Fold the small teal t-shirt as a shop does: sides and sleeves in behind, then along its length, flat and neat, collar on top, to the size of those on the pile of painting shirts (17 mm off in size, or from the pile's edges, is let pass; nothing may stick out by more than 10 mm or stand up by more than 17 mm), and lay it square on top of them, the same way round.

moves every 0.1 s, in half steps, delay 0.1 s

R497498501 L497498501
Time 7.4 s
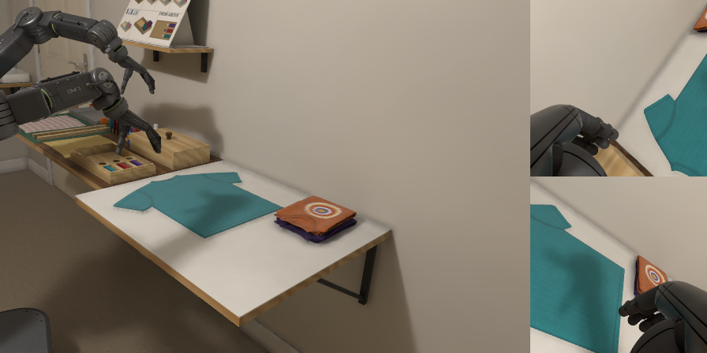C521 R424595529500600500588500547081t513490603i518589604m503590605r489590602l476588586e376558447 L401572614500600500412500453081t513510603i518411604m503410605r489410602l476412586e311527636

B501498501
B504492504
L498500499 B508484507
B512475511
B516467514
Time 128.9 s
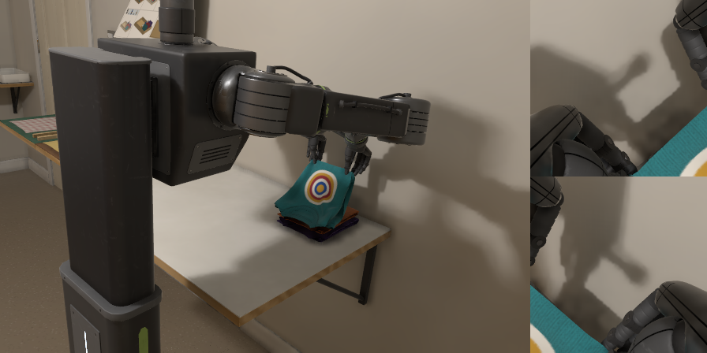C521 R573609556487599506558503581000t513532605i519544606m503544607r489539603l476540592e575548460 L551609576507599487426497432000t511464604i518456606m503458606r489462602l476460591e459536567

R485420484510500491500 L484420485510500491500
R486410486512500492500e512458479 L486412486511500489500e474452505
R491406490511498489500 L491406490512500490500
R494402493512500490500 L494402493512502490500
R497406497511500489500 L499406497512502490500
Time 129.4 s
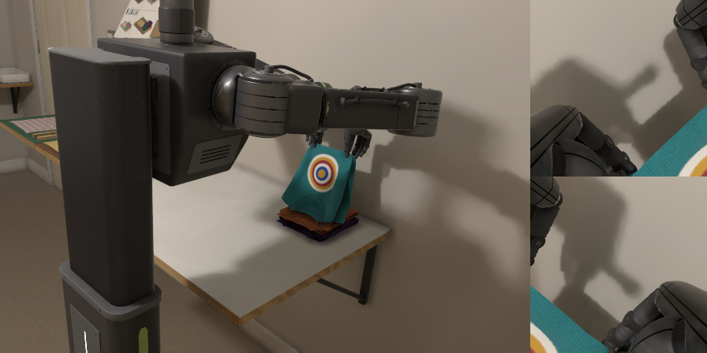C521 R571594554493599513558494581000t513532605i519544606m503544607r489539603l476540592e577542455 L549594573514599494427506432000t511464604i518456606m503458606r489461602l476460591e453528569

R500412500512500490500t506541473 L500412500511500489500
R501426503510500491500 L501424503510500491500
R501438503 L501440503507500494500e493472495
R502458501504500495500 L501458503506500496500
hold
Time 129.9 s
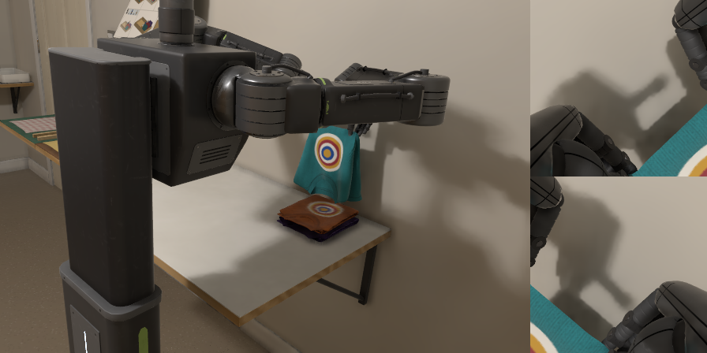C521 R571578554499598520557484581000t513532605i519544606m503544607r489539602l476540592e578536453 L549578574520598501427516434000t511464604i518456606m503458606r489461602l476460591e450521569

hold
R498496499
hold
hold
hold
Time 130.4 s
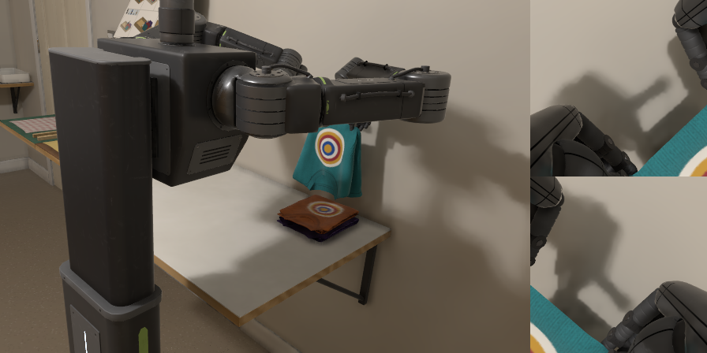C521 R571575555500598520557483580000t513532605i519544606m503544607r489539602l476540592e578534453 L549575574521598503427517434000t511464604i518456606m503458606r489461602l476460591e450519568

hold
hold
hold
hold
hold
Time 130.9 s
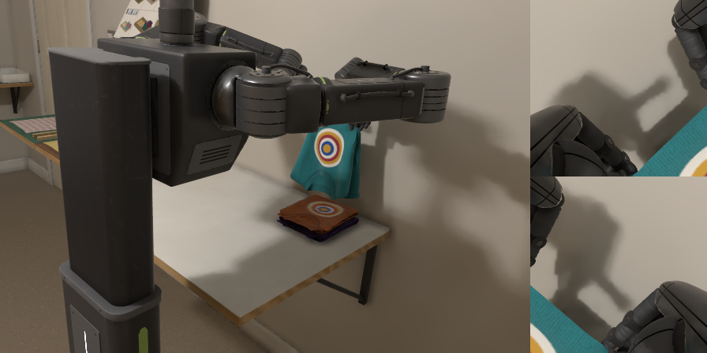C521 R571575555500598521557483580000t513532605i519544606m503544607r489539602l476540592e578534453 L549575574521598503427517434000t511464604i518456606m503458606r489461602l476460591e449519568

hold
B499503500
B497511499
B494522498
B492533498
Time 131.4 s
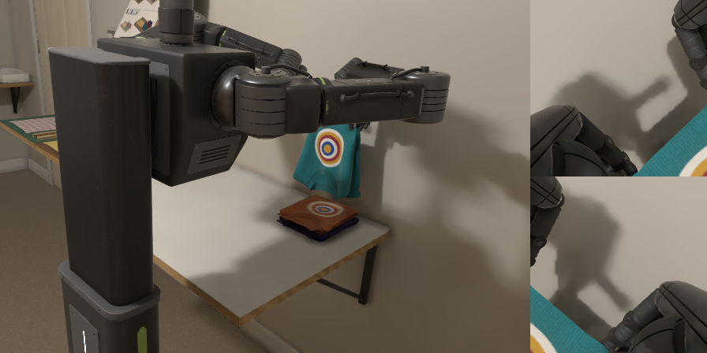C521 R571575555500598521557483580000t513532605i519544606m503544607r489539602l476540592e577534454 L549575574520598503427517434000t511464604i518456606m503458606r489461602l476460591e448519569

B490543498
B487551497
B485557497
B484561497
B484565496
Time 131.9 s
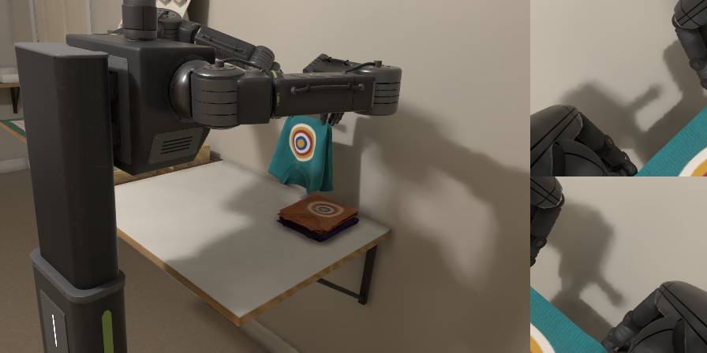C521 R549575565500598520558483580000t513532605i519544606m503544607r489539602l476540592e555534464 L528575585521598502426517434000t511464604i518456606m503458606r489461602l476460591e428519580

B484567496
B483567496
B484564497
B485561497
B486555497
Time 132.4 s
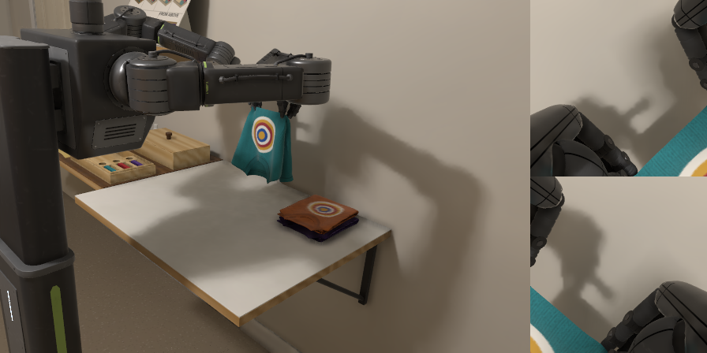C521 R519575581501598520559483579000t513532605i519544606m503544607r489539602l476540592e524534479 L498575601521598502426517435000t511464604i518456606m503458606r489461602l476460591e398519597

B487548497
B490539498
B493530498
B495519499
B498509499
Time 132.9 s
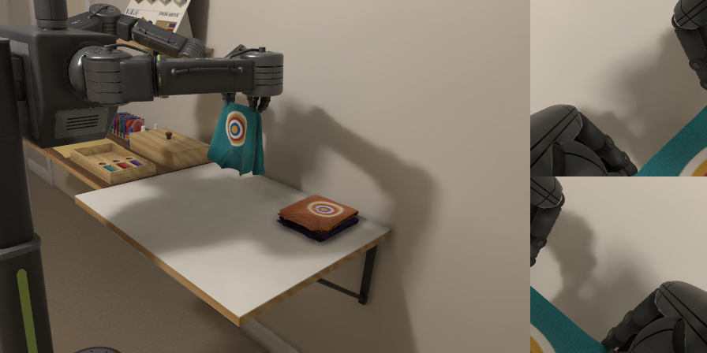C521 R499575592501598520559483579000t513532605i519544606m503544607r489539602l476540592e503534489 L478575612521598502425517436000t511464604i518456606m503458606r489462602l476460591e378519609

hold
R502500494502500501500
hold
hold
R494496500
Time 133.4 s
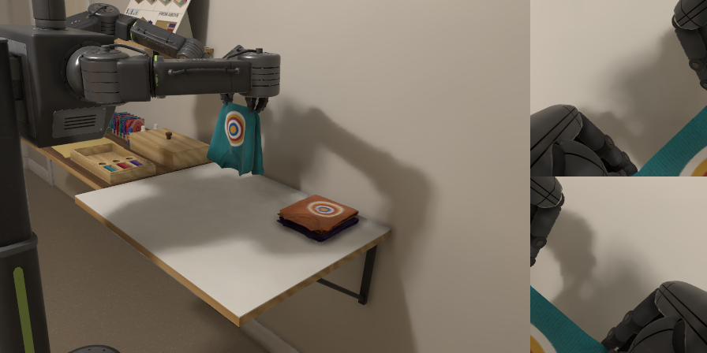C521 R498575592501598521560483578000t513532605i519544606m503544607r489539602l476540592e501535490 L477575612521598502425517436000t511464604i518456606m503458606r489461602l476460591e376519610

hold
hold
hold
hold
hold
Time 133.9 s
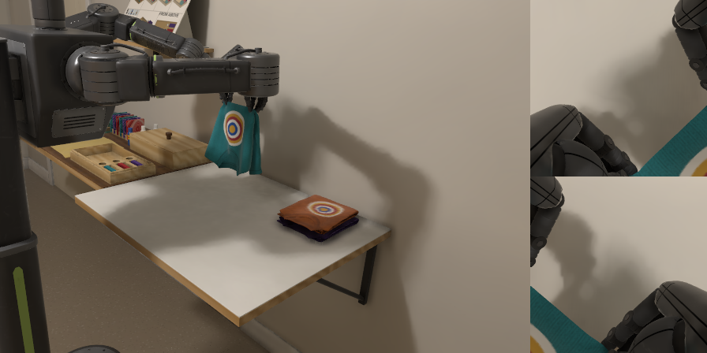C521 R498575592501598521560483578000t513532605i519544606m503544607r489539602l476540592e501535490 L477575612521598502425517436000t511464604i518456606m503458606r489461602l476460591e376519610

hold
hold
hold
hold
hold
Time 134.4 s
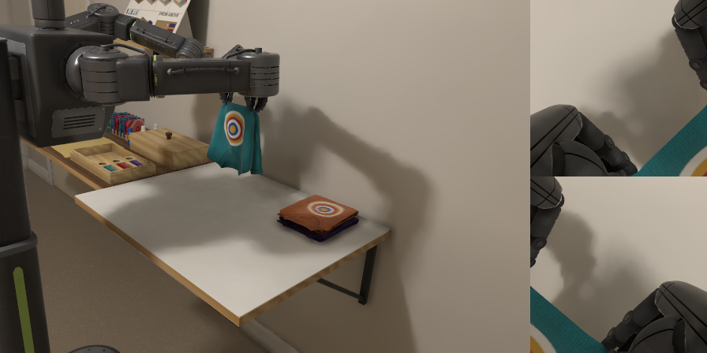C521 R498575592501598521560483578000t513532605i519544606m503544607r489539602l476540592e501535490 L476575612521598502425517436000t511464604i518456606m503458606r489461602l476460591e376519610

hold
hold
hold
hold
hold
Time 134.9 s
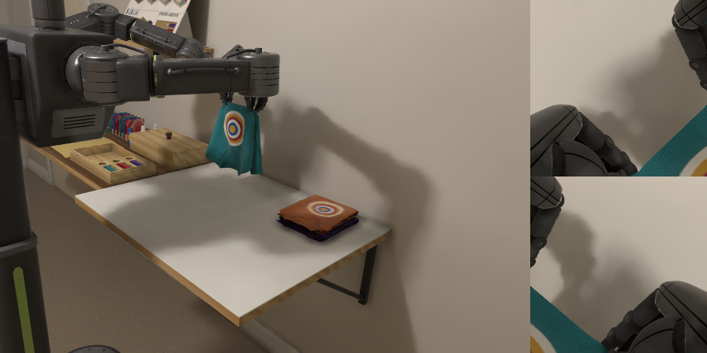C521 R498575592501598521560483578000t513532605i519544606m503544607r489539602l476540592e501535490 L477575612521598502425517436000t511464604i518456606m503458606r489461602l476460591e376519610

hold
hold
hold
hold
hold
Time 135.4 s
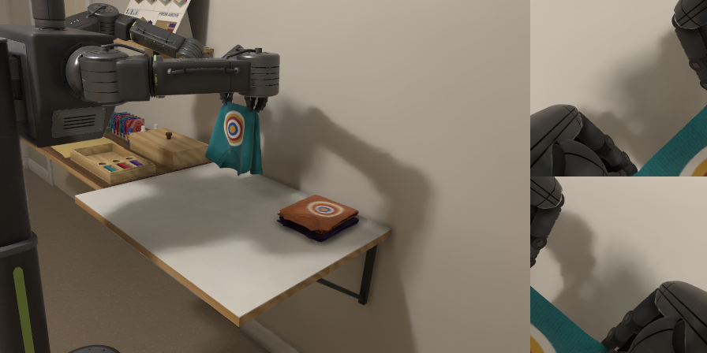C521 R498575592501598521560483578000t513532605i519544606m503544607r489539602l476540592e501535490 L477575612521598502425517436000t511464604i518456606m503458606r489461602l476460591e376519610

R507504509 L507504509501500498500
R519510522503502499500 L518508522
R533518536503502497500 L533516536503500497500
R544524549504502495500 L544522549504502495500
R552530556505500493500 L552530556507502494500
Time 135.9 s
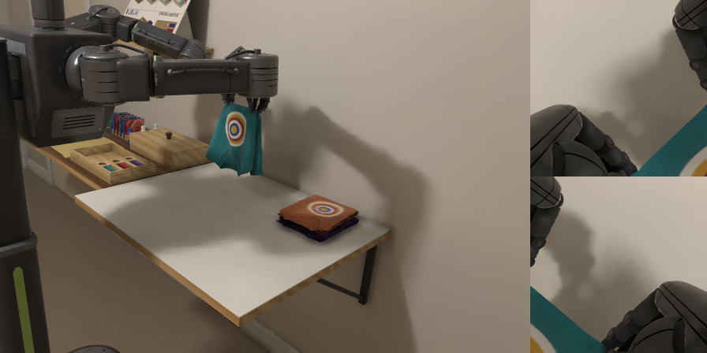C521 R500576595501598522560482578000t513532605i519544606m503544607r489539602l476540592e500536492 L479576615521598502425518436000t511464604i518456606m503458606r489461602l476460591e378521610

R557536560507500494500 L556536562507500494500e553540484
R558542560507500494500 L558544562507500494500e557546479
R558548560507502494500 L558548560507500492500e563552475
R554550556507502492500 L554550556507500492500e559558473
R549550551507502492500 L549550553507500492500e563560470
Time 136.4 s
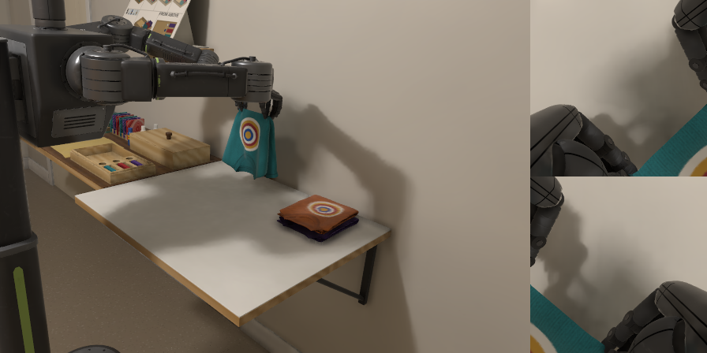C521 R511584607504597524559478577000t513532605i519544606m503544607r489539602l477540592e496541502 L490584627524597505425522437000t511464604i518456606m503458606r489461602l476460591e388528607

R542544542507500494500 L541546543507500494500
R533540532507500494500 L532540534507500494500
R520538520 L520538520
R508540507504500495500 L507538509506498496500
R494542493504500495500 L494542493504500495500
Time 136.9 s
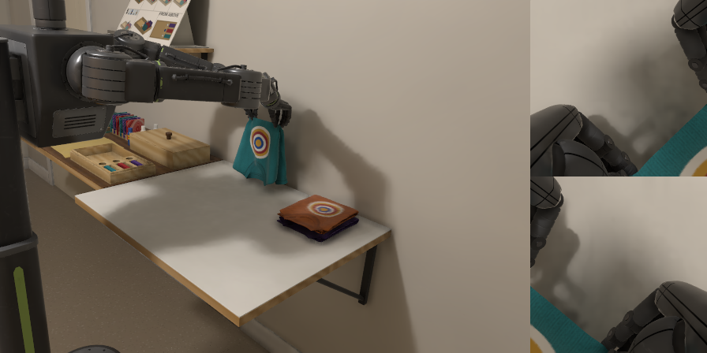C521 R519593615507596528559473576000t513532605i519544606m503544607r489539602l477540592e491547511 L498593636528596508426527439000t511464604i518456606m503458606r489461602l476460591e397538602

R482544480504500495500 L479544481504500495500
R465540463506502496500e520520465 L465538463504500495500
R451532449e527520452 L449532449
R440524439506500496500e531516441 L440524439504500495500
R436518433e528522438 L436518433506500496500
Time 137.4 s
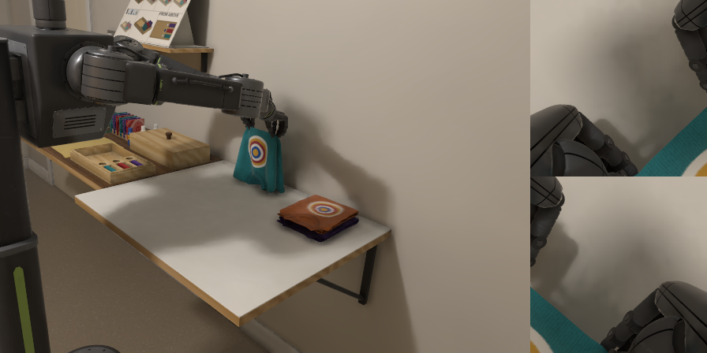C521 R516601612510595530558469575000t513532605i519545606m503545607r489539602l477540592e493551506 L495601632530595511427530439000t511464604i518457606m503458606r489461602l476460591e393542605

R437518434506500496500e523524438 L437518434507500494500
R440522437504500495500 L440520437
R445524443506500496500 L445526443504500495500
R449526449 L449526449504500495500e465524513
R457524456503500497500 L457524456e473518509
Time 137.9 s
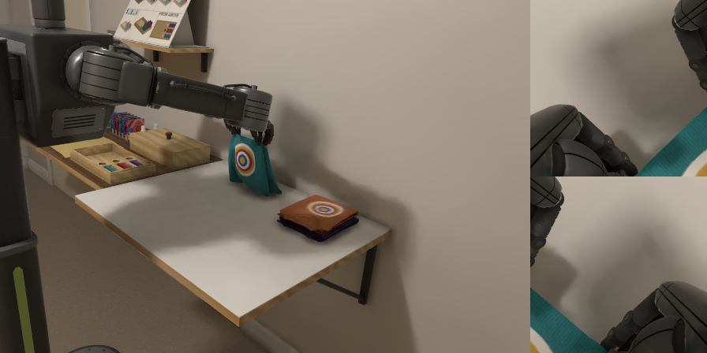C521 R505605600514593534557465574000t513532605i519545606m503545607r489539602l477540592e498556494 L484605620533593515428535440000t511464604i518457606m503458606r489461602l476460591e382545610

R464520465503500497500 L465520463503500497500
R477514476 L477514476
R488508487
hold
hold
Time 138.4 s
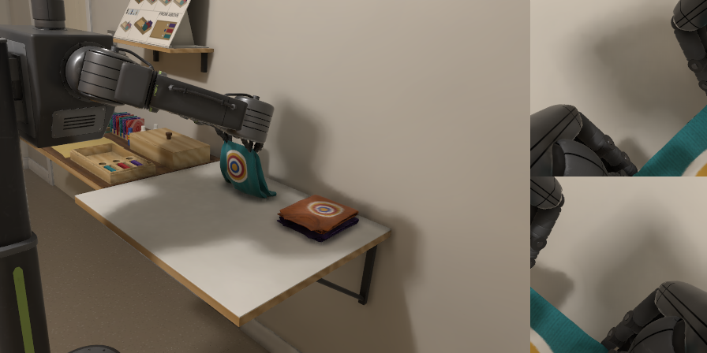C521 R499609594515592536557462573000t513532605i519545606m503545607r489539602l477540592e498560489 L478609614535592517429538441000t511464604i518457606m503458606r489461602l476460591e378548612

hold
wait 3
R492508493 L492510493
R486520486501500498500 L485522484501500498500
R477536476 L477536476
R471546470503500497500 L471546470503500497500
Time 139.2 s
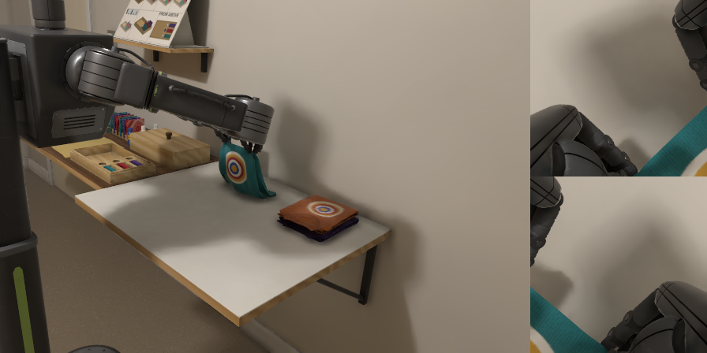C521 R498610593515592536557462573000t513532605i519545606m503545607r489539602l477540592e498561489 L477610613535592516429537441000t511464604i518457606m503458606r489461602l476460591e377549612

R465558463e492536482 L466556466503500497500e489542496
R462566460503500497500 L462564460503500497500e488548493
R459572457503500497500 L459572457503500497500e486552491
R457578456503500497500 L456578453503502497500e487554489
R455580455503500497500 L456580453504500495500e489558485
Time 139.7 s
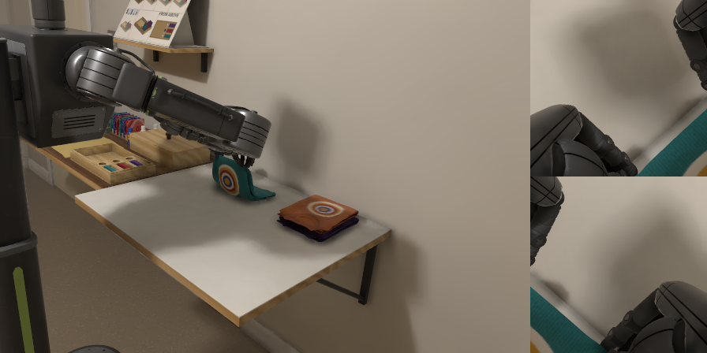C521 R492621587517591537556460573000t513533605i519545606m503545607r489539602l477540592e496568485 L471621607536591518429540441000t511464604i518457606m503458606r489462602l476460591e375557611

R456580453503500497500 L456580453
R456578453 L455578455
R457574456 L457574456
R459568457500500500500 L459568457
R462560460 L462560460499500502500e494538483
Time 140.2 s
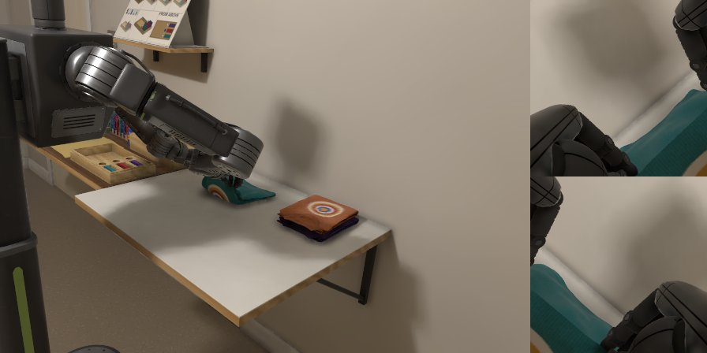C521 R484637578518590539555458572000t513533605i519545606m503545607r489539602l477540592e492578480 L462637598538590520430542442000t511464604i518457606m503458606r489462602l476460591e372568608

R466550466497500501500 L468550466e497528486
R472540472 L474540473497500501500
R481526482 L482526480
R489514489499500502500
L494504493
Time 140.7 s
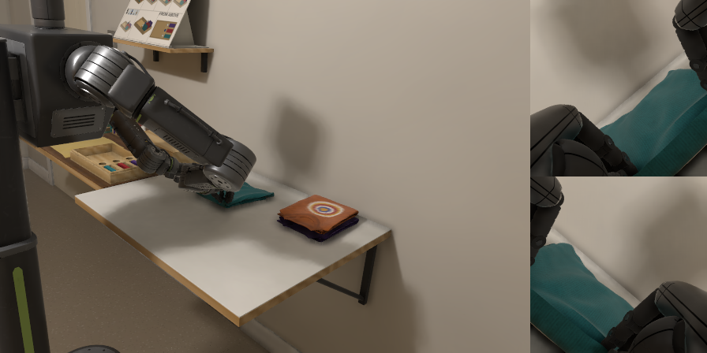C521 R478647572518591538555459572000t513533605i519545606m503545607r489539602l477540592e489584478 L457647592537591519430541442000t511464604i518457606m503458606r489462602l476460591e371575605

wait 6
R500498500
hold
hold
hold
Rt505537477i497477488m502485491r500501500l500502500 Lt506467479i497521489m501511494r500498500l500498501
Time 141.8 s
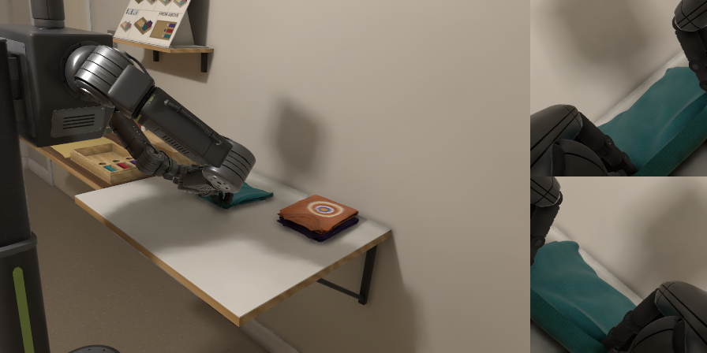C521 R477647572517591538556459572000t513533605i519545606m503545607r489539602l477540592e489584477 L456647592537591519430541442000t511464604i518457606m503458606r489462602l476460591e371575605

R498500499t502519491i498494497m501498496r499510501l498509501 Lt503485492i499505497m501499497r499490501l498492501
Rt500495499i499509499m501512500r499518501l499517501 Lt501509500i499489500m499490499r500484501l499484501
Rt499485500i500515500m501513499r500518501l500517500 Lt500519501i499484500m499485500r499482500l501478500
Rt499481500i500515498m501514498r501510499 Lt501522502i499484499m499484500r501488499l502487499
Rt499487500i500510499m500507498r501507499l501507499 Lt500513501i500490499m500490500r501492499l502494499
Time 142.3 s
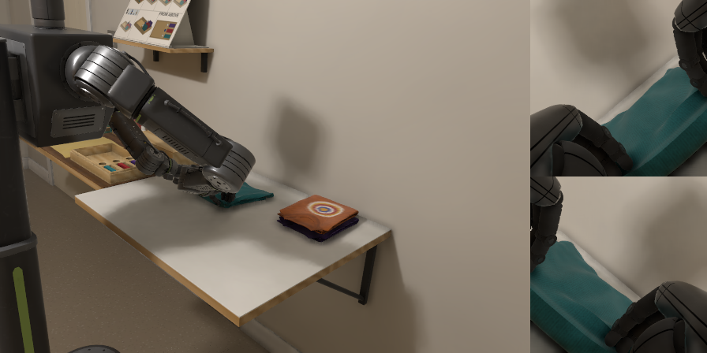C521 R477647572517591538556459572018t513525604i518556606m504556606r489556603l476557592e489584477 L456647592537591519430541442017t512475604i518445606m504445605r488444603l476441593e371575605

Rt500496500i500503499m500503499l501504500 Lt500504500i500497500m500496500l501498499
Ri500499500
Lm500501500l500499500
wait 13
R497486497497500501500 L494486498499500504500
R497472492497500503500e515480499 L493472495496500505500
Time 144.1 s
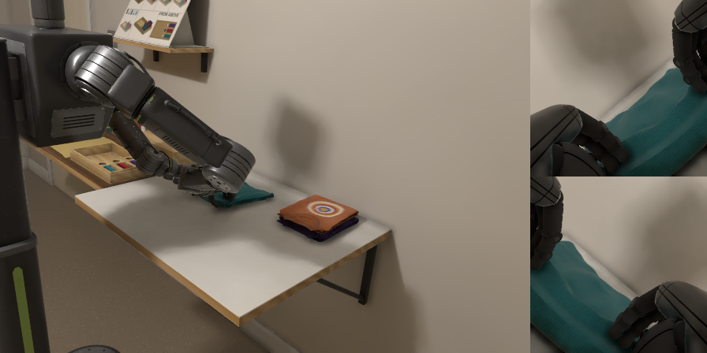C521 R477647572517591538556459572031t513518604i517560605m504561605r490561602l477562592e489584477 L456647592537591519430541442031t512482605i518439606m504439605r489439602l477437592e371575605

R495456490493500506500 L489456496493500506500
R496448488491500507500 L489448496491502507500
R501440492488498510500 L490442503489502511500e490450526
R507438494485498511500 L493438508488502515500e494440528
R520434499482496513500 L497436518488504519500e498432527
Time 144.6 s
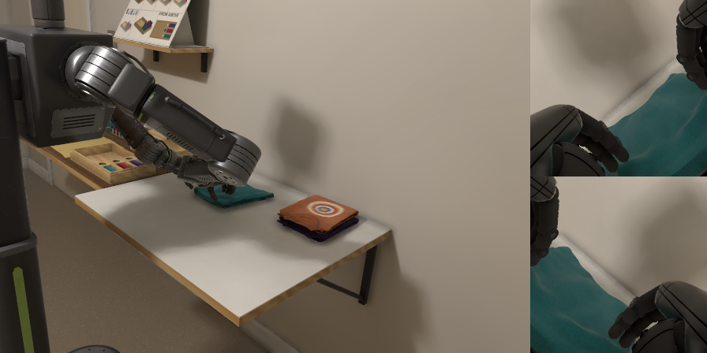C521 R477640570514593534557465574031t513518604i517560605m504561605r490561602l477562592e492579476 L454640591534593515428535440031t512482605i518439606m504440605r489439602l477437592e369570608

R528434504479494511500 L503436527488506521500e499426525
R537436510476492512500 L509436538487508523500e502422522
R543438516474490512500 L515438546486508525500e506418519
R550444521474490512500 L519442552488510525500e514418514
R555448523475490510500 L522448555488510525500e518420509
